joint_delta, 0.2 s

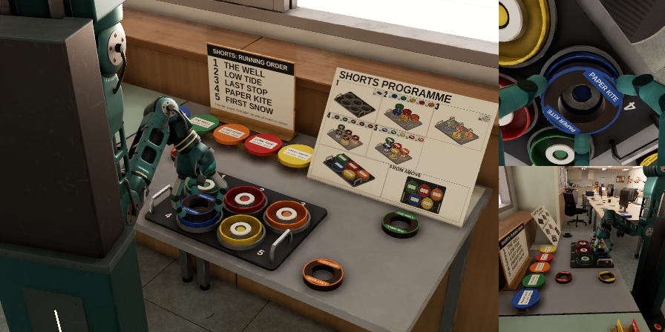R joints 3 -7 125 -43 -109 -110, 317 -86 58, 0 0 -100, 3 100 0, 82, tips 0 -50 152, 42 24 152, -43 25 152. Torso joints 688. Base. Camera -874 -559 954, 81 24 -53, 26 -96 -2

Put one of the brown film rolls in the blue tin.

R504494488511516511485t500503500i497498500m503497500 B500500500
